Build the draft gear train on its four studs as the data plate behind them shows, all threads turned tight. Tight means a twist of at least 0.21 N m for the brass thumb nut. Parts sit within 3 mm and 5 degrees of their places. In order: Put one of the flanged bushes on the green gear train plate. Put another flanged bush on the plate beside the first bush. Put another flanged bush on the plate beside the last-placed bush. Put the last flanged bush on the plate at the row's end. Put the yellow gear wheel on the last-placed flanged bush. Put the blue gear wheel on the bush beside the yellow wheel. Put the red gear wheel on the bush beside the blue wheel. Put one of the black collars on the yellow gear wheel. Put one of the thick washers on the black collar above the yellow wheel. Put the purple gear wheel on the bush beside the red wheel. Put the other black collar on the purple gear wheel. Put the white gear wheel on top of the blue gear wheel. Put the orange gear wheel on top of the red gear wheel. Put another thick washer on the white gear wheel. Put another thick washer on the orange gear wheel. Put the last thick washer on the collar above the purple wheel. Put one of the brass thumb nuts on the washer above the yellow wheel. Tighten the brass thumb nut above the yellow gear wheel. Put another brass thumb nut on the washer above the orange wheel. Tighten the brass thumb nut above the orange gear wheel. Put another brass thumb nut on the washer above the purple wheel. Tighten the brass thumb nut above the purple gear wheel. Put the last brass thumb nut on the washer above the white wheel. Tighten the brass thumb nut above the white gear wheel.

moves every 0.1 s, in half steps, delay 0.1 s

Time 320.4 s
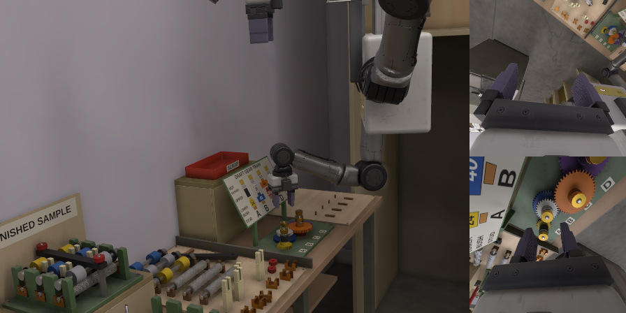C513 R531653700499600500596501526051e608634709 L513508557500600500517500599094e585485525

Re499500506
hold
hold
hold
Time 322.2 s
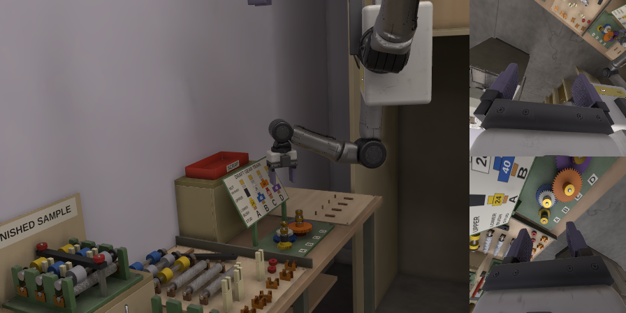C513 R531633700500600500596500526060e607614710 L513488557500600500517500599094e585465525

hold
hold
L500500500
hold
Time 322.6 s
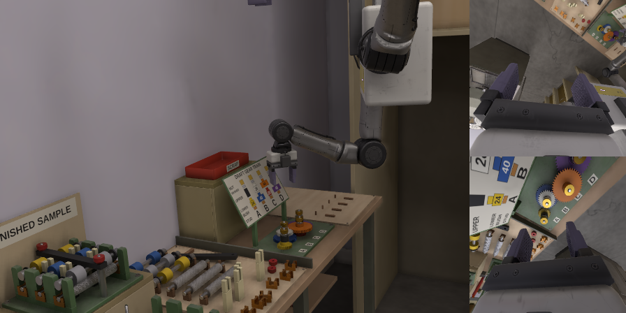C513 R531633700500600500596500526060e607614710 L513488557500600500517500598094e585465525

hold
hold
hold
hold
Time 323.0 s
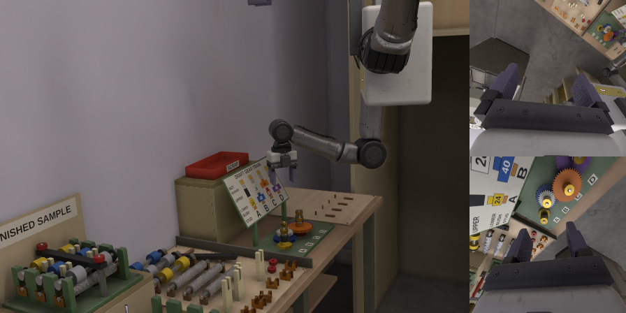C513 R531633700500600500596500526060e607614710 L513488557500600500517500599094e585465525

done
